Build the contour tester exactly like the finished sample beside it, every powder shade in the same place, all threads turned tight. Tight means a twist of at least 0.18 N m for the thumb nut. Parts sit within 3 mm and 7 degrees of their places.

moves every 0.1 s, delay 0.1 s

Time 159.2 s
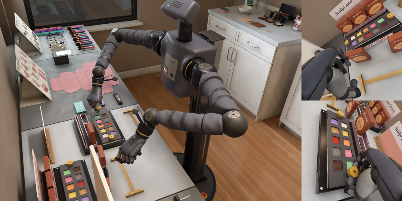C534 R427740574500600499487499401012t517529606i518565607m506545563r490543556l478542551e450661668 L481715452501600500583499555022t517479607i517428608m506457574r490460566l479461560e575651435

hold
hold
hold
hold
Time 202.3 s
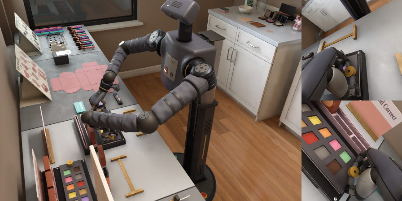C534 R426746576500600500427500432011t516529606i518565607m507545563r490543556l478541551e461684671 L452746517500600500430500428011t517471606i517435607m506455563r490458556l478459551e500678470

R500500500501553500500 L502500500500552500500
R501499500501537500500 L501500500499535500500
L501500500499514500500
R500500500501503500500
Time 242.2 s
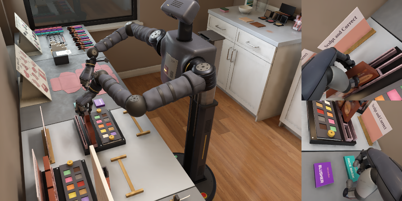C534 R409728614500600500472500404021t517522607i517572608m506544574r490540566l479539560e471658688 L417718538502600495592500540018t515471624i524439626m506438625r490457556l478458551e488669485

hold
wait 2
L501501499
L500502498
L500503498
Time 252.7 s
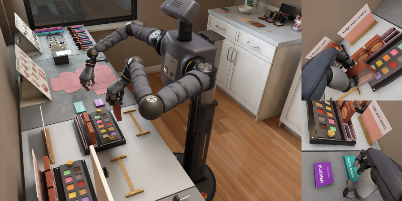C534 R409728615500600500472500404021t517522607i517572608m506544574r490540566l479539560e471658688 L458694530501600497594500533018t515470625i523437625m506438626r490457556l478459551e500651461

L467507541t499490498e472487546
L464510538500499500500e477494543
L461513535500499500500
Re500499500 L459516530500498501500e484516540
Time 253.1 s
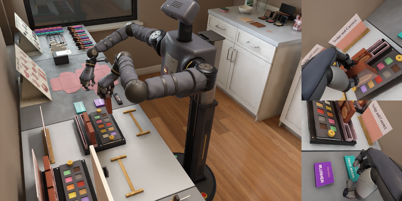C534 R409728615500600500472500404021t517522607i517572608m506544574r490540566l479539560e471658688 L444697549502600496594499535018t514470625i523438625m506438626r490457556l478459551e487647482

L456520523500498501500
L454523516
L453526507500499501500
L455527500500498501500
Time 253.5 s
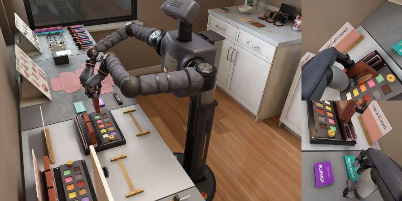C534 R409728615500600500472500404021t517522607i517572608m506544574r490540566l479539560e471658688 L424706561503600495593499538018t514470625i523438625m506438626r490457556l478459551e481653499

L466524495e498523520
L478519494500500501500e501520510
L489511495500500501500
hold
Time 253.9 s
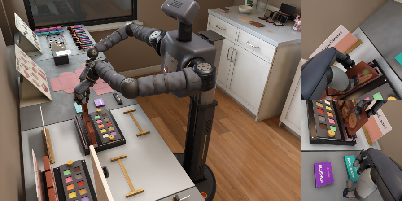C534 R409728615500600500472500404021t517522607i517572608m506544574r490540566l479539560e471658688 L409716560503600495592499540018t514470625i523438625m506438626r490457556l478459551e480662508

hold
hold
L500501499
L500502499
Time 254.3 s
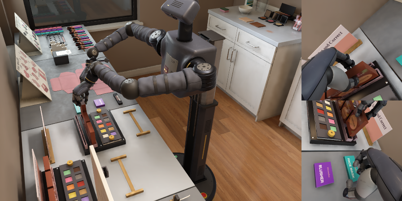C534 R409728615500600500472500404021t517522607i517572608m506544574r490540566l479539560e471658688 L408717560502600495592500540018t514470625i523438625m506438626r490457556l478459551e481662508

L500503499
L500503499t501490497i500504499m500507497
L499503499
L499502499
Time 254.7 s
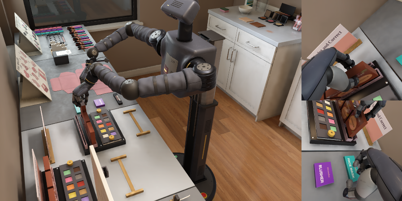C534 R409728615500600500472500404021t517522607i517572608m506544574r490540566l479539560e471658688 L408718559502600495592500540018t514470625i523438625m506438626r490457556l478459551e481663508

L500502499
L500503499
L500504500
L500504501499500499500
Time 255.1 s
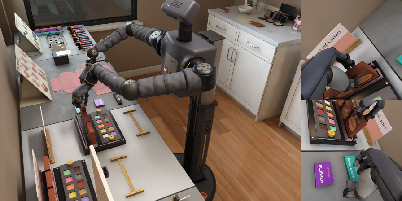C534 R409728615500600500472500404021t517522607i517572608m506544574r490540566l479539560e471658688 L408720559502600495592500540018t514471625i524438625m507438626r490457556l478459551e481664508

L499504501
L500505500
L501505499501499500500
L501505498502499501500
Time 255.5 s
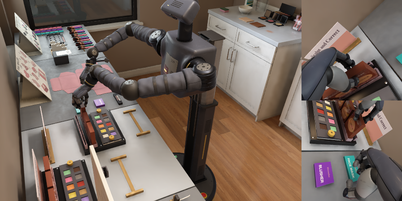C534 R409728615500600500472500404021t517522607i517572608m506544574r490540566l479539560e471658688 L407721559503600494592499540018t514471625i524438625m507438626r490457556l478459551e481665509

L501505498502500501500
L501505498502500501500
L501505498502500501500
L501505498502500501500
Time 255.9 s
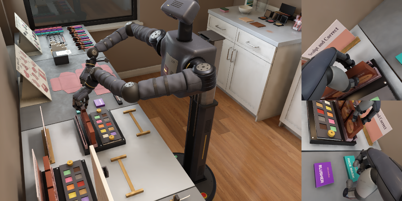C534 R409728614500600500472500404021t517522607i517572608m506544574r490540566l479539560e471658688 L408724559502600497591499540018t514471625i524438625m507438626r490457556l478459551e481667508

L501504499
hold
hold
hold
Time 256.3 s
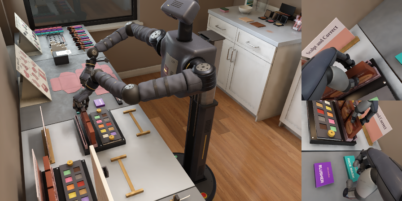C534 R409728615500600500472500404021t517522607i517572608m506544574r490540566l479539560e471658688 L408726558501600499591500540018t514471625i524438625m507438626r490457556l478459551e482668506

Rt501498503i500503505m500500503 Lt502490498
Rt501491512i501513514m499503520
Rt501479516i501525516m499524541
Rt501472512i504528509m500547543
Rt500477504i505517502m501557527
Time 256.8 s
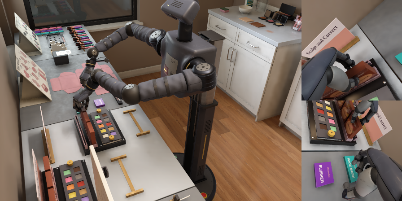C534 R409728615500600500472500404042t518511619i517588623m505548599r490540566l479539560e471658688 L408726558501600499591499540018t515471625i524438625m507438626r490457556l478459551e482668506

Rt497489500m501532509
Rt497495499i503501500m501518500
Ri502501500
hold
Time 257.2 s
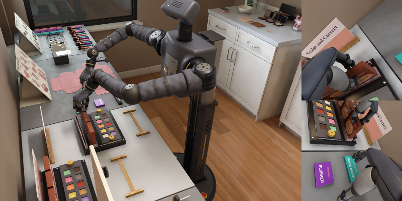C534 R409728615500600500472500404096t516489623i522605624m506601626r490540566l479539560e471658688 L408726558501600499591499540018t515471625i524438625m507438626r490457556l478459551e482668506

Rt500503501i501497501m500497500 Lt501492498i499503499m499505498
Rt500511501i500489501m500488500 Lt500497499i500501499m500502499
Rt500511501i500488500m500488500 Lt500501500i500499500m500499500
Rt500512500i500491499m500488500 Lt500502500i500498500m500498500
